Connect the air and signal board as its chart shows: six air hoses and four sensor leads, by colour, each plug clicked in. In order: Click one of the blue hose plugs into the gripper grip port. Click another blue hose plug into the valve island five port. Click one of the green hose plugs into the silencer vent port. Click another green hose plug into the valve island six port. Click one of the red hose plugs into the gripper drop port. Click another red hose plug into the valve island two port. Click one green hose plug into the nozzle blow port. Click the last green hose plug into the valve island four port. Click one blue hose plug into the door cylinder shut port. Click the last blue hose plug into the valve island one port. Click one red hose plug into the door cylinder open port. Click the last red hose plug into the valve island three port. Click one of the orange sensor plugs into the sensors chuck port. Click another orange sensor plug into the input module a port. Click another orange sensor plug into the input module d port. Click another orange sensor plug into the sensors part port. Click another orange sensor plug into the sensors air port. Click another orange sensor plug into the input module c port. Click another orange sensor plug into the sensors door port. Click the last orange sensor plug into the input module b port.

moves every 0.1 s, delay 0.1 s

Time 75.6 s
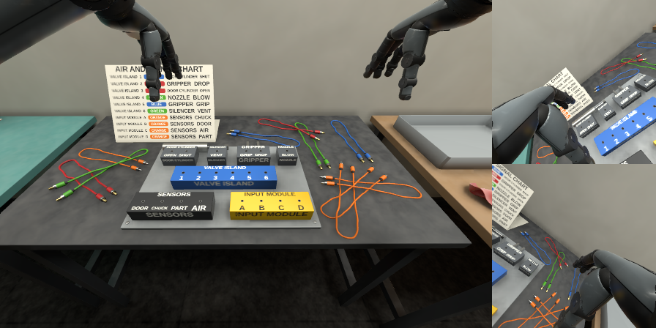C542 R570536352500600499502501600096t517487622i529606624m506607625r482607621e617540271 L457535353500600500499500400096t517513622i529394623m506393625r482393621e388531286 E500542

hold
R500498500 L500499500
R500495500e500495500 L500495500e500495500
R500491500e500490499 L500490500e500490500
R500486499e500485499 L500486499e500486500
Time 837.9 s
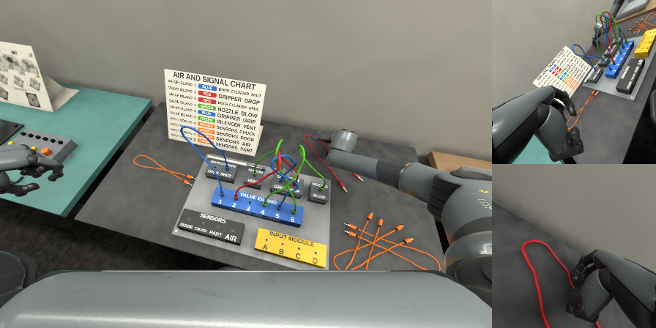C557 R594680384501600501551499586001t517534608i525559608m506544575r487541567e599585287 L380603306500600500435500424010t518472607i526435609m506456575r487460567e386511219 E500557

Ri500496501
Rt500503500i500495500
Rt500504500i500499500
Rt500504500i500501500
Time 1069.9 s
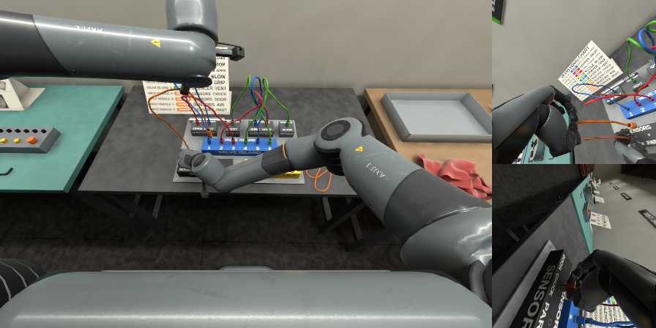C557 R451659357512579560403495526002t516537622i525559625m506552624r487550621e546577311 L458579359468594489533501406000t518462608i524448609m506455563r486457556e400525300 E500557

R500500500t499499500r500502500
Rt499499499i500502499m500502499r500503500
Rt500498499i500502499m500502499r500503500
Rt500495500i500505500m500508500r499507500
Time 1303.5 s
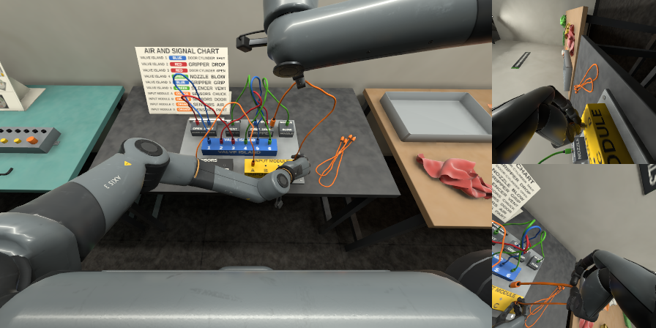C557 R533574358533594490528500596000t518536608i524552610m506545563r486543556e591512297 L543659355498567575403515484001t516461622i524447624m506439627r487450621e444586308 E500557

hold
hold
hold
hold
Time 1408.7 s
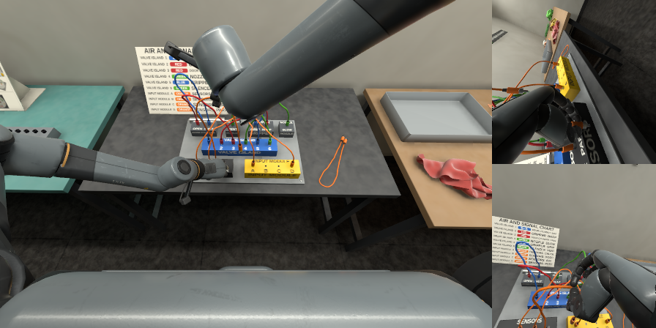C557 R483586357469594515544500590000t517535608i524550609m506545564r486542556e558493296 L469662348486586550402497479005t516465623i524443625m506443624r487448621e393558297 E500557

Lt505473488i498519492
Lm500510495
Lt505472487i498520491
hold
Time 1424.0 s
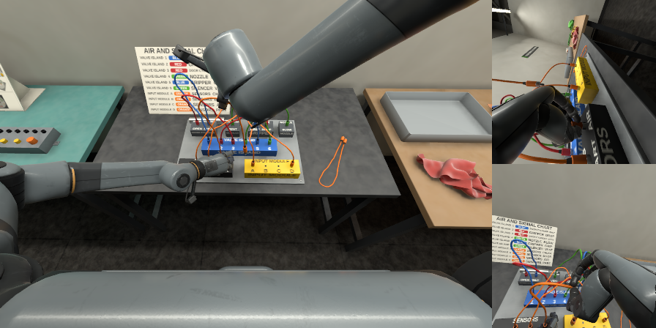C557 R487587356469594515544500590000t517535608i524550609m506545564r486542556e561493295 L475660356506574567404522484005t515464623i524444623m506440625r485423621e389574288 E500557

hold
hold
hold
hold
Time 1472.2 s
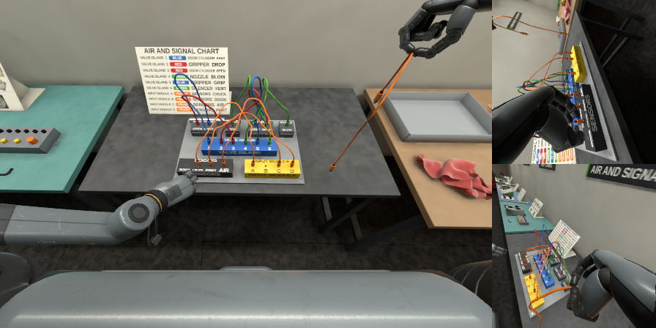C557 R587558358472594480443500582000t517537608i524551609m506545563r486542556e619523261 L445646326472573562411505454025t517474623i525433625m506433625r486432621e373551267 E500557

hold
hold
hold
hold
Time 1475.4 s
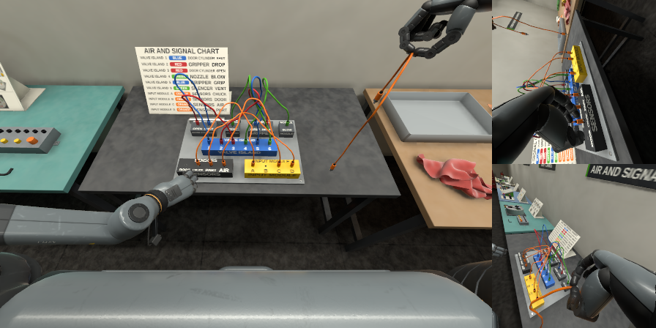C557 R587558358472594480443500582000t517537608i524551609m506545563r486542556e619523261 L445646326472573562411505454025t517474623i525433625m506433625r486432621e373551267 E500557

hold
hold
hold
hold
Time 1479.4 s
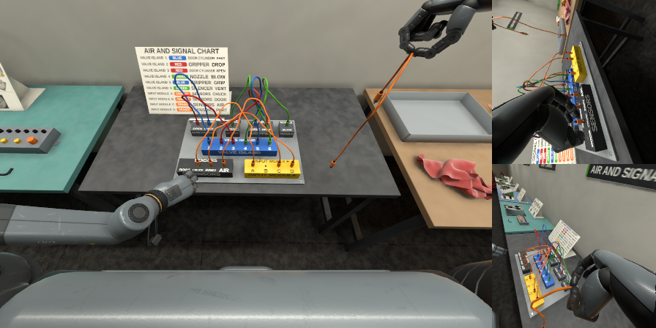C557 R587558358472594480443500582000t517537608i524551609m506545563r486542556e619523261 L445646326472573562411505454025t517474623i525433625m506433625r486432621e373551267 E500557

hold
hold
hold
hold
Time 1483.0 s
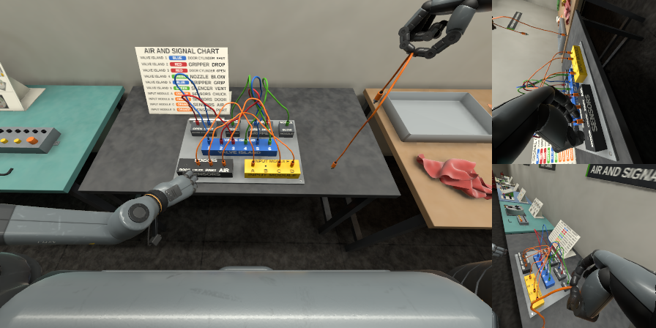C557 R587558358472594480443500582000t517537608i524551609m506545563r486542556e619523261 L445646326472573562411505454025t517474623i525433625m506433625r486432621e373551267 E500557

hold
hold
hold
hold
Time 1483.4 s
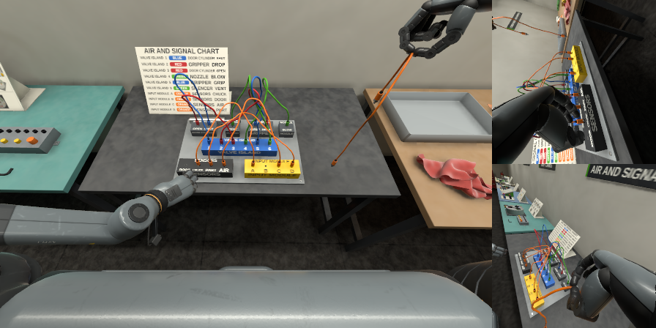C557 R587558358472594480443500582000t517537608i524551609m506545563r486542556e619523261 L445646326472573562411505454025t517474623i525433625m506433625r486432621e373551267 E500557

hold
hold
hold
hold
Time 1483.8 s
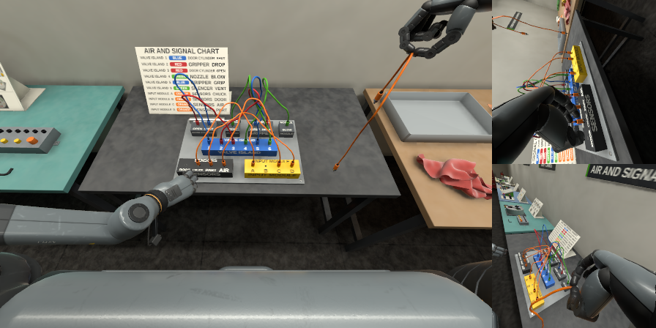C557 R587558358472594480443500582000t517537608i524551609m506545563r486542556e619523261 L445646326472573562411505454025t517474623i525433625m506433625r486432621e373551267 E500557

hold
hold
hold
hold
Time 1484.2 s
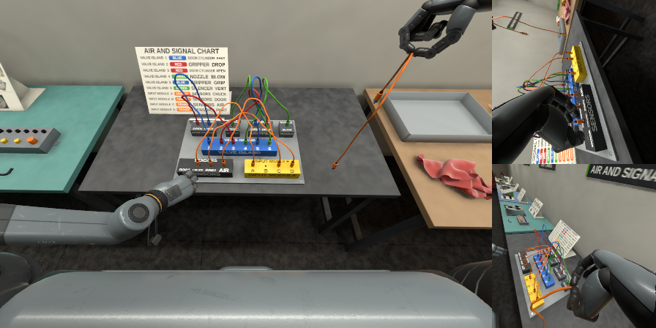C557 R587558358472594480443500582000t517537608i524551609m506545563r486542556e619523261 L445646326472573562411505454025t517474623i525433625m506433625r486432621e373551267 E500557

hold
hold
hold
hold
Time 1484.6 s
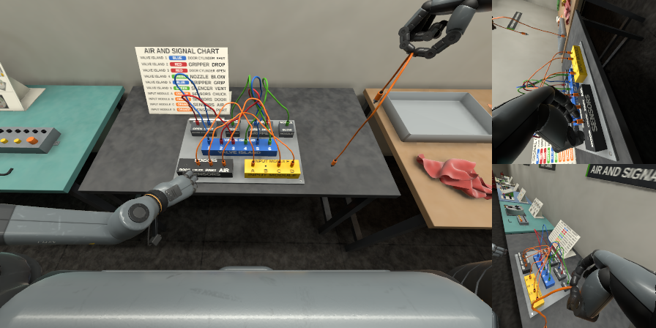C557 R587558358472594480443500582000t517537608i524551609m506545563r486542556e619523261 L445646326472573562411505454025t517474623i525433625m506433625r486432621e373551267 E500557

hold
hold
hold
hold
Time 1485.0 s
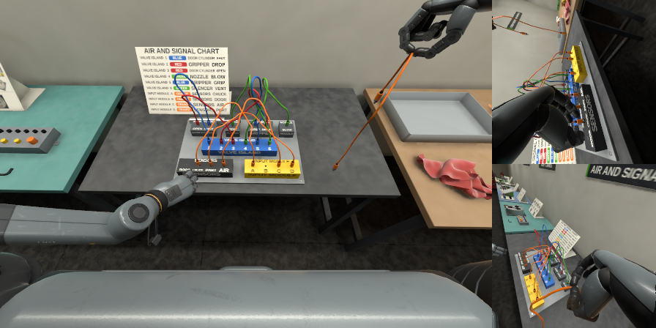C557 R587558358472594480443500582000t517537608i524551609m506545563r486542556e619523261 L445646326472573562411505454025t517474623i525433625m506433625r486432621e373551267 E500557

hold
hold
hold
hold
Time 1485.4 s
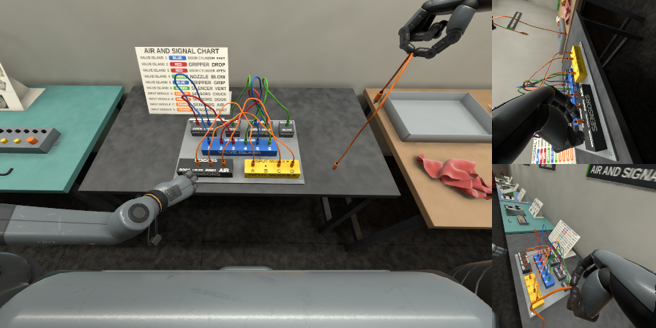C557 R587558358472594480443500582000t517537608i524551609m506545563r486542556e619523261 L445646326472573562411505454025t517474623i525433625m506433625r486432621e373551267 E500557

hold
hold
hold
hold
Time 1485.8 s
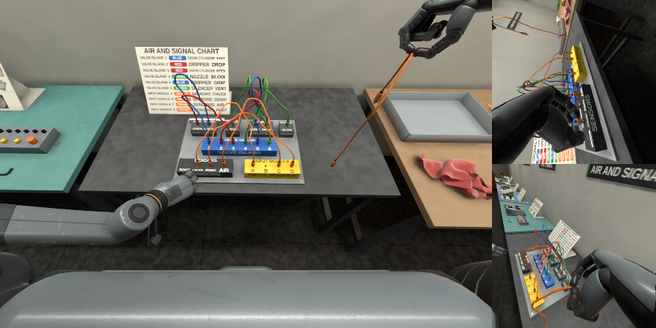C557 R587558358472594480443500582000t517537608i524551609m506545563r486542556e619523261 L445646326472573562411505454025t517474623i525433625m506433625r486432621e373551267 E500557

hold
hold
hold
hold
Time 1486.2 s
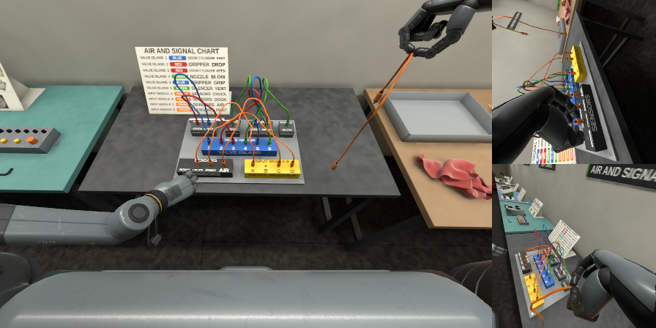C557 R587558358472594480443500582000t517537608i524551609m506545563r486542556e619523261 L445646326472573562411505454025t517474623i525433625m506433625r486432621e373551267 E500557

hold
hold
hold
hold
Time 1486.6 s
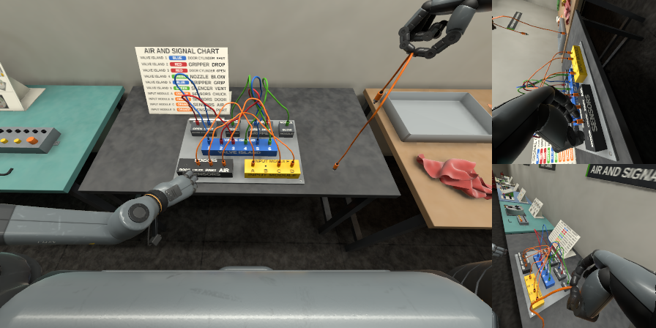C557 R587558358472594480443500582000t517537608i524551609m506545563r486542556e619523261 L445646326472573562411505454025t517474623i525433625m506433625r486432621e373551267 E500557

hold
hold
hold
hold
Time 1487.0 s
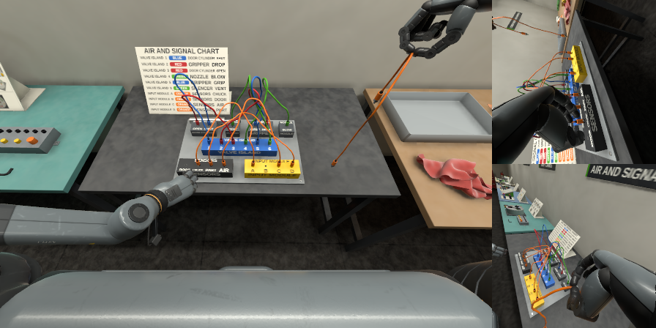C557 R587558358472594480443500582000t517537608i524551609m506545563r486542556e619523261 L445646326472573562411505454025t517474623i525433625m506433625r486432621e373551267 E500557

hold
hold
hold
hold
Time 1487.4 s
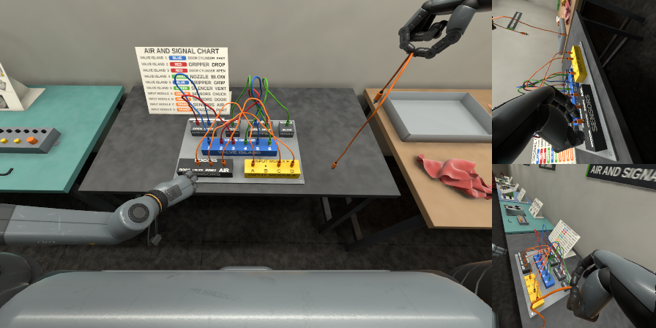C557 R587558358472594480443500582000t517537608i524551609m506545563r486542556e619523261 L445646326472573562411505454025t517474623i525433625m506433625r486432621e373551267 E500557

hold
hold
hold
hold
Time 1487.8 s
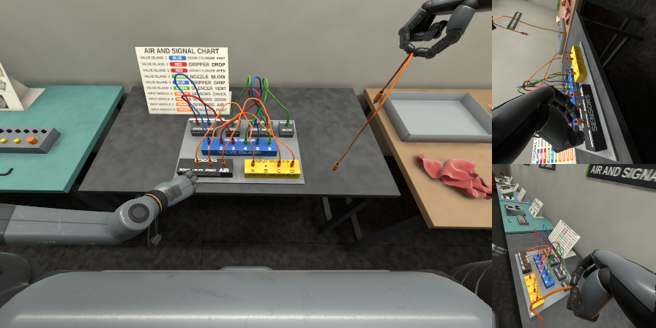C557 R587558358472594480443500582000t517537608i524551609m506545563r486542556e619523261 L445646326472573562411505454025t517474623i525433625m506433625r486432621e373551267 E500557

hold
hold
hold
hold
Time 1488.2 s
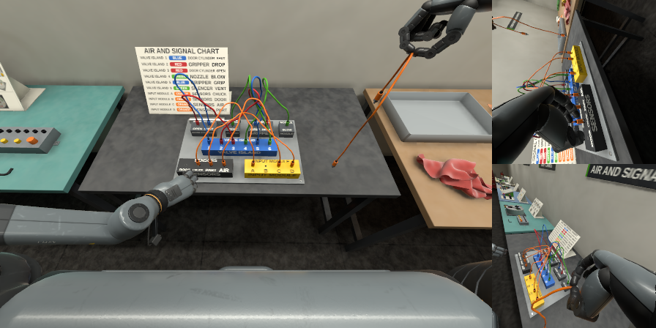C557 R587558358472594480443500582000t517537608i524551609m506545563r486542556e619523261 L445646326472573562411505454025t517474623i525433625m506433625r486432621e373551267 E500557

hold
hold
hold
hold
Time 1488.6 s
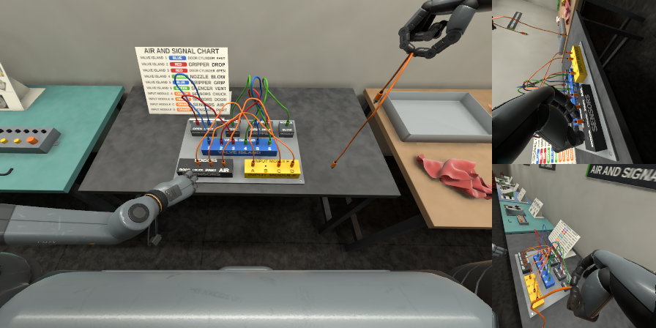C557 R587558358472594480443500582000t517537608i524551609m506545563r486542556e619523261 L445646326472573562411505454025t517474623i525433625m506433625r486432621e373551267 E500557

hold
hold
hold
hold
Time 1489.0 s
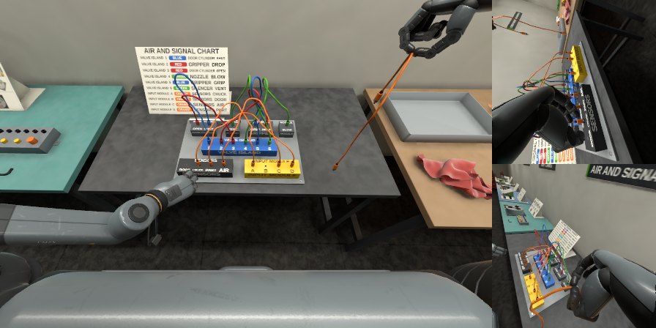C557 R587558358472594480443500582000t517537608i524551609m506545563r486542556e619523261 L445646326472573562411505454025t517474623i525433625m506433625r486432621e373551267 E500557

hold
hold
hold
hold
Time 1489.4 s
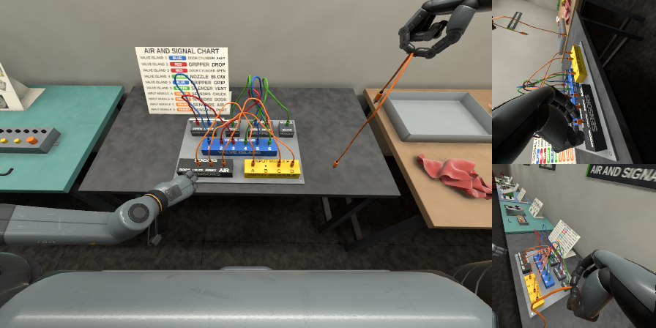C557 R587558358472594480443500582000t517537608i524551609m506545563r486542556e619523261 L445646326472573562411505454025t517474623i525433625m506433625r486432621e373551267 E500557

hold
hold
hold
hold
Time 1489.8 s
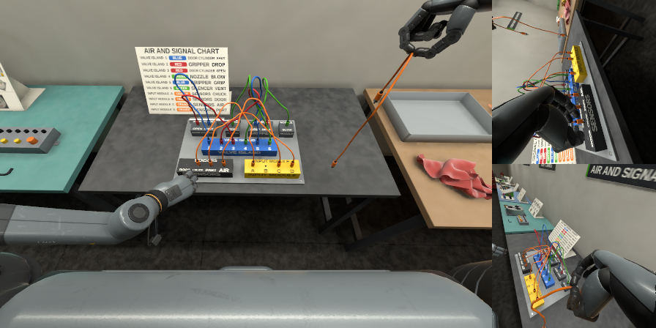C557 R587558358472594480443500582000t517537608i524551609m506545563r486542556e619523261 L445646326472573562411505454025t517474623i525433625m506433625r486432621e373551267 E500557

hold
hold
hold
hold
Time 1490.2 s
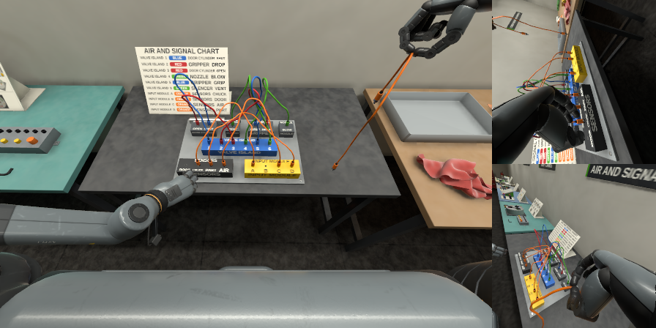C557 R587558358472594480443500582000t517537608i524551609m506545563r486542556e619523261 L445646326472573562411505454025t517474623i525433625m506433625r486432621e373551267 E500557

hold
hold
hold
hold
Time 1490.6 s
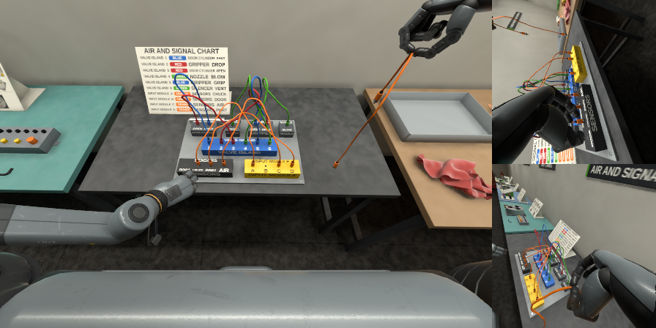C557 R587558358472594480443500582000t517537608i524551609m506545563r486542556e619523261 L445646326472573562411505454025t517474623i525433625m506433625r486432621e373551267 E500557

hold
hold
hold
hold
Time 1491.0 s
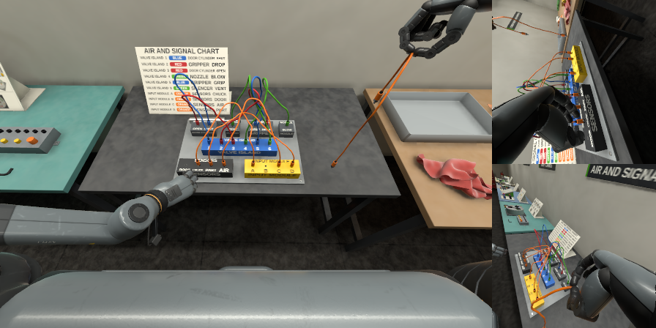C557 R587558358472594480443500582000t517537608i524551609m506545563r486542556e619523261 L445646326472573562411505454025t517474623i525433625m506433625r486432621e373551267 E500557

hold
hold
hold
hold
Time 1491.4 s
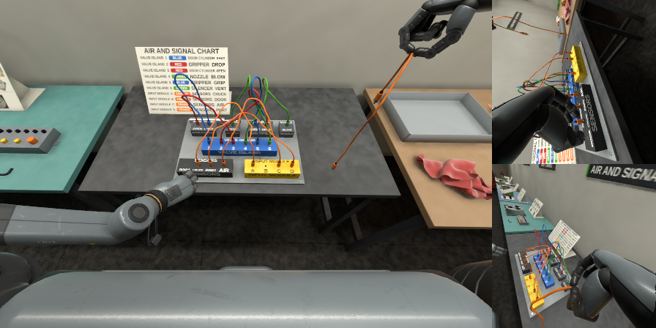C557 R587558358472594480443500582000t517537608i524551609m506545563r486542556e619523261 L445646326472573562411505454025t517474623i525433625m506433625r486432621e373551267 E500557

hold
hold
hold
hold
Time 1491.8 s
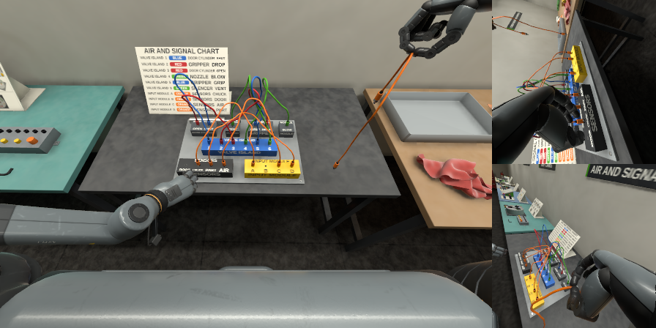C557 R587558358472594480443500582000t517537608i524551609m506545563r486542556e619523261 L445646326472573562411505454025t517474623i525433625m506433625r486432621e373551267 E500557

hold
hold
hold
hold
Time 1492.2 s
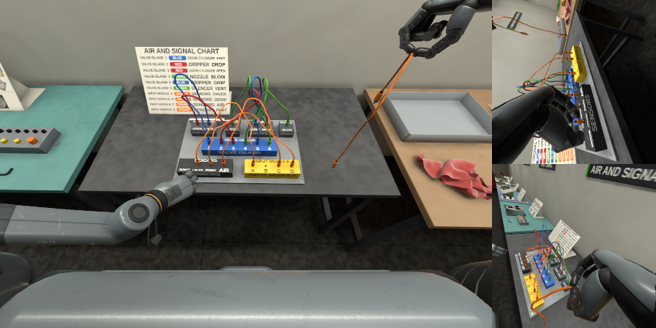C557 R587558358472594480443500582000t517537608i524551609m506545563r486542556e619523261 L445646326472573562411505454025t517474623i525433625m506433625r486432621e373551267 E500557

hold
hold
hold
hold
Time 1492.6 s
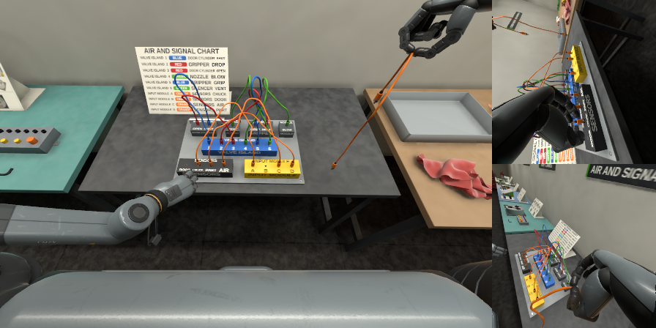C557 R587558358472594480443500582000t517537608i524551609m506545563r486542556e619523261 L445646326472573562411505454025t517474623i525433625m506433625r486432621e373551267 E500557

hold
hold
hold
hold
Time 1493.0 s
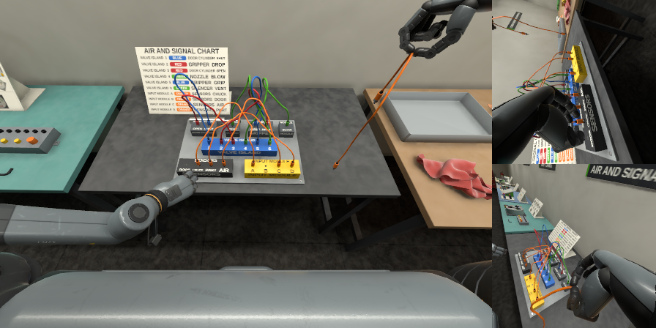C557 R587558358472594480443500582000t517537608i524551609m506545563r486542556e619523261 L445646326472573562411505454025t517474623i525433625m506433625r486432621e373551267 E500557

hold
hold
hold
hold
